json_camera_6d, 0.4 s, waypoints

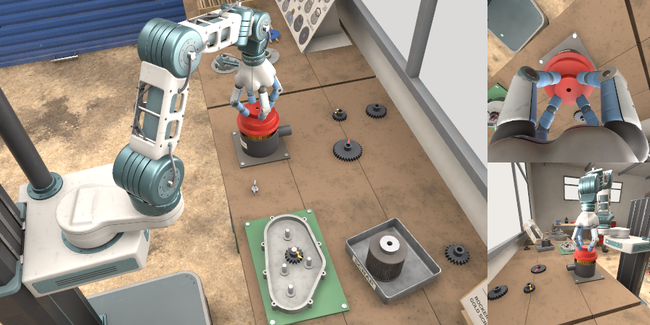R 37 -152 1310, 7 68 73, 93 -31 20, 47, tips 0 -33 157, 33 0 157, 0 33 157, -33 0 157. Camera 1024, -7 -67 -74
{"arm": {"position": [0.037, -0.152, 1.310], "rotation": [-0.364, -0.667, 0.650, 0.928, -0.315, 0.197], "gripper": 0.047, "thumb": [0.000, -0.033, 0.157], "index": [0.033, 0.000, 0.157], "middle": [0.000, 0.033, 0.157], "ring": [-0.033, 0.000, 0.157]}}

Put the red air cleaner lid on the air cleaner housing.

{"arm": {"position": [0.039, -0.140, 1.324], "rotation": [-0.365, -0.669, 0.648, 0.928, -0.317, 0.195], "gripper": 0.032, "thumb": [0.000, -0.020, 0.152], "index": [0.012, 0.000, 0.148], "middle": [0.000, 0.011, 0.148], "ring": [-0.012, 0.000, 0.148]}}
